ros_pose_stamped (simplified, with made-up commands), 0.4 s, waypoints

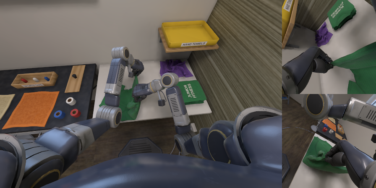R 372 -16 989, 1 18 -98, 18 97 18, 0, tips 16 41 125, 21 52 126, 4 48 125, -13 47 122, -27 49 109. L 576 -23 986, 19 20 -96, -26 95 15, 0, tips 16 -39 125, 22 -52 126, 4 -50 126, -12 -47 121, -27 -49 109. Base. Head -6 60. Camera 100 -8 1536, 49 -5 -87, -11 -99 0
right_pose: {position: {x: 0.3720, y: -0.0163, z: 0.9886}, orientation: {x: -0.089, y: -0.992, z: -0.090, w: 0.005}}
right_gripper: {position: 0.0000}
right_thumb: {thumb_x: 0.0158, thumb_y: 0.0406, thumb_z: 0.1251}
right_index: {index_x: 0.0213, index_y: 0.0517, index_z: 0.1261}
right_middle: {middle_x: 0.0040, middle_y: 0.0479, middle_z: 0.1255}
right_ring: {ring_x: -0.0130, ring_y: 0.0471, ring_z: 0.1221}
right_little: {little_x: -0.0271, little_y: 0.0486, little_z: 0.1094}
left_pose: {position: {x: 0.5760, y: -0.0233, z: 0.9863}, orientation: {x: -0.122, y: 0.983, z: 0.089, w: 0.108}}
left_gripper: {position: 0.0000}
left_thumb: {thumb_x: 0.0155, thumb_y: -0.0386, thumb_z: 0.1252}
left_index: {index_x: 0.0217, index_y: -0.0522, index_z: 0.1262}
left_middle: {middle_x: 0.0039, middle_y: -0.0495, middle_z: 0.1261}
left_ring: {ring_x: -0.0121, ring_y: -0.0468, ring_z: 0.1214}
left_little: {little_x: -0.0272, little_y: -0.0492, little_z: 0.1093}
base: {forward: 0.0000, left: 0.0000, turn_left: 0.000}
head: {pan: -0.106, tilt: 1.048}

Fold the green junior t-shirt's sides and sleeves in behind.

right_pose: {position: {x: 0.3701, y: -0.0738, z: 0.9751}, orientation: {x: -0.089, y: -0.990, z: -0.109, w: 0.009}}
right_thumb: {thumb_x: 0.0223, thumb_y: 0.0867, thumb_z: 0.0961}
right_index: {index_x: 0.0183, index_y: 0.0246, index_z: 0.1121}
right_middle: {middle_x: 0.0053, middle_y: 0.0353, middle_z: 0.1179}
right_ring: {ring_x: -0.0129, ring_y: 0.0479, ring_z: 0.1220}
right_little: {little_x: -0.0275, little_y: 0.0494, little_z: 0.1094}
left_pose: {position: {x: 0.5738, y: -0.0784, z: 0.9737}, orientation: {x: -0.115, y: 0.977, z: 0.112, w: 0.136}}
left_thumb: {thumb_x: 0.0222, thumb_y: -0.0851, thumb_z: 0.0966}
left_index: {index_x: 0.0179, index_y: -0.0254, index_z: 0.1120}
left_middle: {middle_x: 0.0050, middle_y: -0.0352, middle_z: 0.1177}
left_little: {little_x: -0.0271, little_y: -0.0492, little_z: 0.1093}
